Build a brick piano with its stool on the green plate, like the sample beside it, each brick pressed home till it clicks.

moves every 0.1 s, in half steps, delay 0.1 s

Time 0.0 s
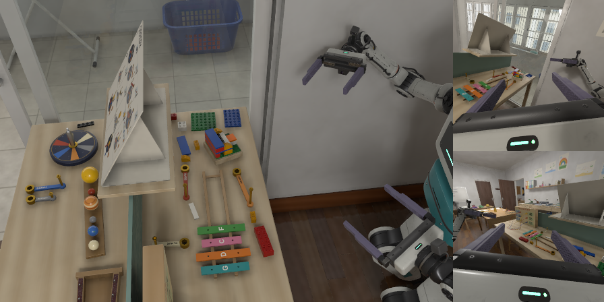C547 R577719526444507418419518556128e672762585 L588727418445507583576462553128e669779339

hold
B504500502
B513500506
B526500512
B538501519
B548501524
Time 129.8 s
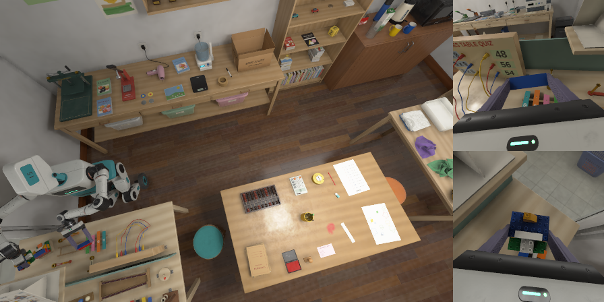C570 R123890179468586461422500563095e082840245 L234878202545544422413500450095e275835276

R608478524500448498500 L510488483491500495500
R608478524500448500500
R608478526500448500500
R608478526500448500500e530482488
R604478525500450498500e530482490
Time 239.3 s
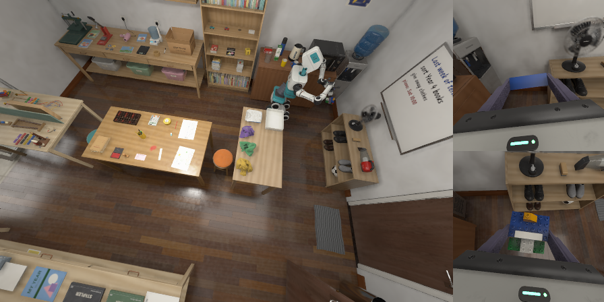C566 R872904627547587482464500407095e791859584 L897900687593538501501500400095e849859758

B504500499
B503500499
hold
hold
B501500499
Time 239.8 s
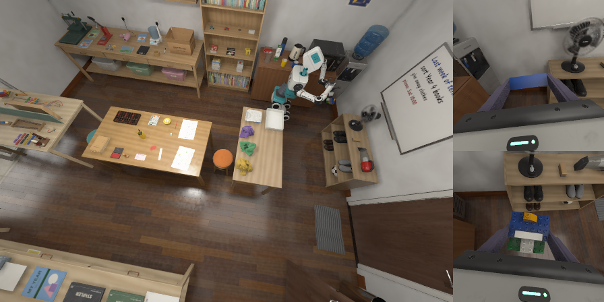C566 R873904626547587482464500407095e792859584 L898900686593538500500500400095e850859758

B503500499
B505500498
B506500498
B507500497
B508500497
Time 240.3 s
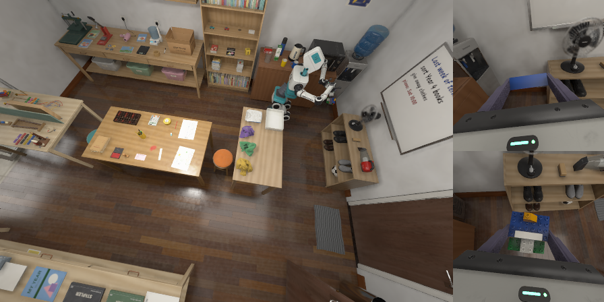C566 R875904625547587482463500407095e793859583 L900900685593538500500500400095e853859756

B508500497
B509500496
B510500496
B510500496
B510500496
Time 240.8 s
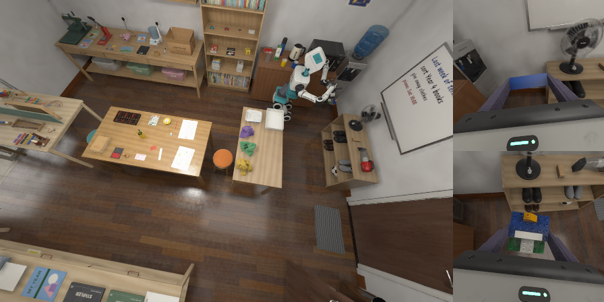C566 R878904623546587481462500407095e796859581 L904900682593538499499500400095e858859754

B510500496
B510500496
B510500496
B509500496
B507500497
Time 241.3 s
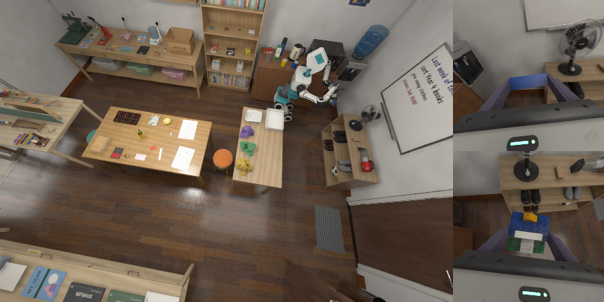C566 R882904619546587480461500408095e799859580 L909900678592538497497500400095e864859751

B506500498
B506500498
B505500498
hold
B501500500
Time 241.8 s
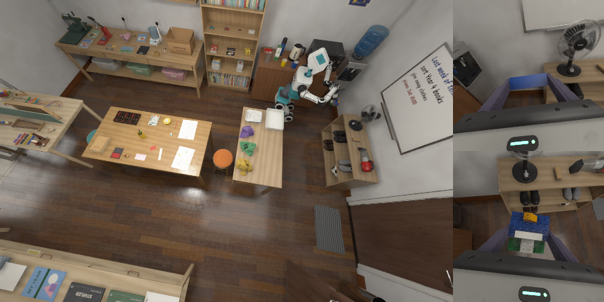C566 R885904617546587480460500408095e802859578 L912900676592538496496500400095e868859749

hold
B502500499
B503500498
B504500498
B506500498
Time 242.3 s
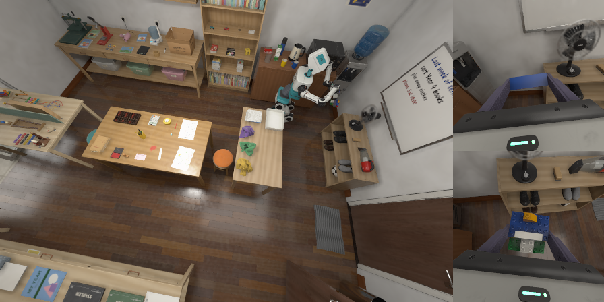C566 R885904617546587480459500409095e802859578 L913900675592538496496500400095e869859749

B507500497
B508500497
B509500497
B509500496
B510500496
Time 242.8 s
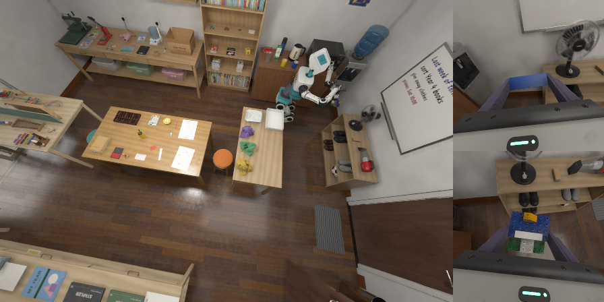C566 R888904614546587479459500409095e805859576 L917900672592538495495500400095e874859746

B510500496
B510499496
B510499496
B510500496
B509501496
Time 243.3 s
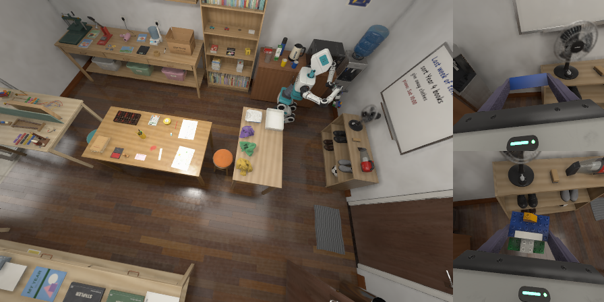C566 R892904611545587479457500410095e809859574 L922900668592538494493500400095e880859743

B508500497
B507500497
B507500497
B506500498
B504500499
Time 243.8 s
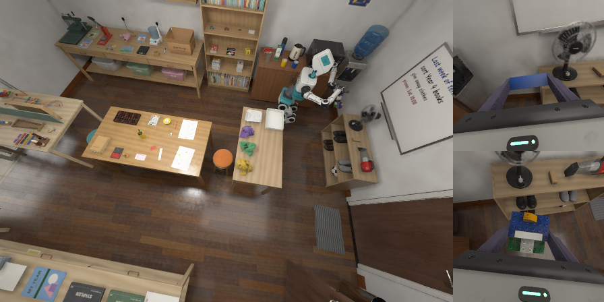C566 R895904608545587478456500410095e811859572 L925900665592538492492500400095e884859741

hold
hold
B501500499
B502500499
B504500499
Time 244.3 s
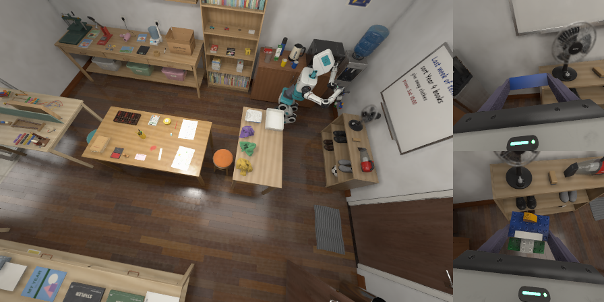C566 R896904608545587478456500410095e811859572 L926900665592538492491500400095e885859740

B505500498
B506500497
B507500497
B508500497
B509500497
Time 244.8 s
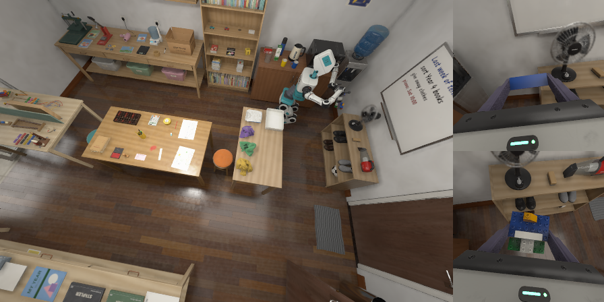C566 R898904606545587477455500411095e814859571 L929900662592538491491500400095e889859738

B510500496
B510500496
B510500496
B510500496
B510500496
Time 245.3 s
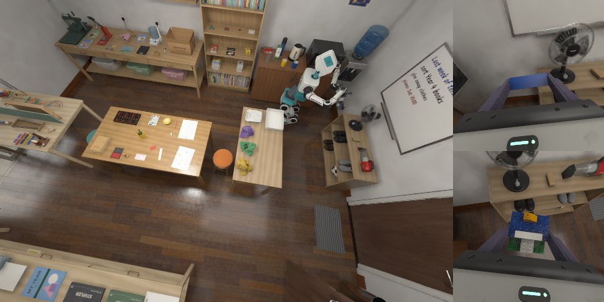C566 R902904602544587477454500411095e817859569 L934900659592538490489500401095e895859735

B510500496
B509500496
B508500497
B507500497
B506500498
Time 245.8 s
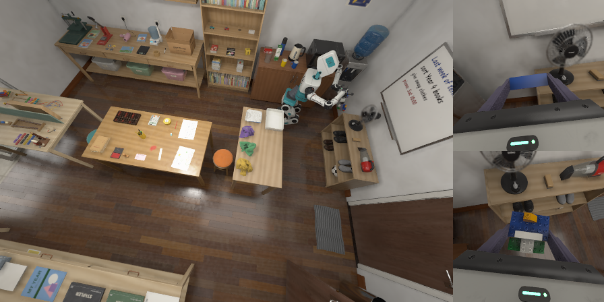C566 R905904599544587476452500412095e820859567 L938900655592538489488500401095e900859732

B505500498
B504500498
hold
hold
B501500500
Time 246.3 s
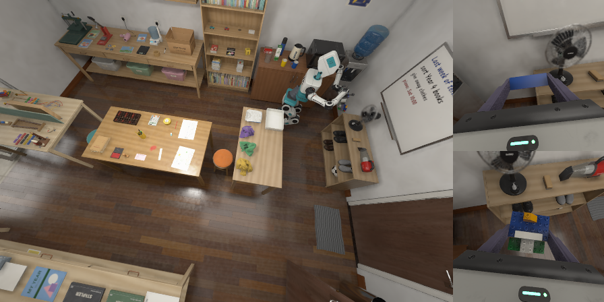C566 R907904597544587476452500412095e821859566 L940900653592538488487500401095e901859731

B503500499
B504500499
B505500498
B506500498
B507500497
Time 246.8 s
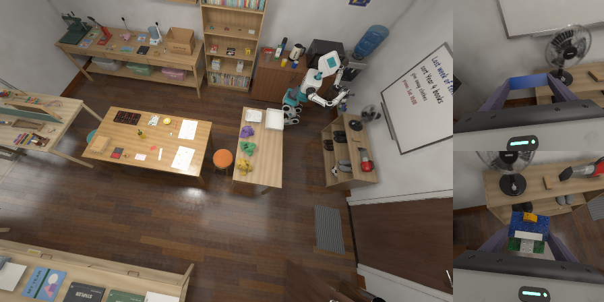C566 R908904596544587476451500413095e822859565 L941900652592538488487500401095e904859729

B508500497
B509500496
B510500496
B510500496
B510499496
